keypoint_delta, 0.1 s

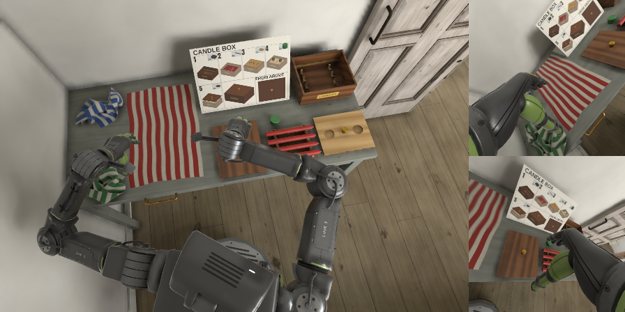R -17 928 423, 1 100 0, 19 0 98, 96, tips 15 -12 123, 21 106 124, 4 106 125, -13 107 122, -28 104 102. L -370 950 372, 1 100 0, -19 0 -98, 96, tips 15 12 123, 21 -106 124, 4 -106 125, -13 -107 122, -28 -104 102. Base. Camera 2052, -2 93 36, 100 2 0

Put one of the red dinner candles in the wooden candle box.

R505501501499499500499499500 L504499501500500500500500500 B520475517
